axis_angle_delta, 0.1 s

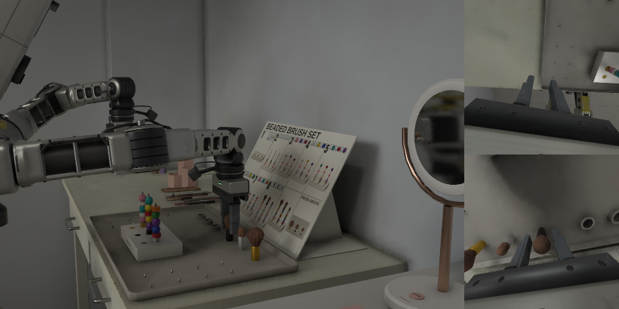R 570 -25 791, 0 0 -100, -10 100 0, 40. L 353 266 907, 0 0 -100, -7 -100 0, 30. Base. Camera 227 -1116 1147, 30 94 -16, 95 -30 0

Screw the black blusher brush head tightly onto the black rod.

right position: -0.1 0.0 -1.0; rotation: 0.60 -0.80 -0.04 0.1
left position: 0.0 0.0 0.0
base: 0.0 0.0 0.0
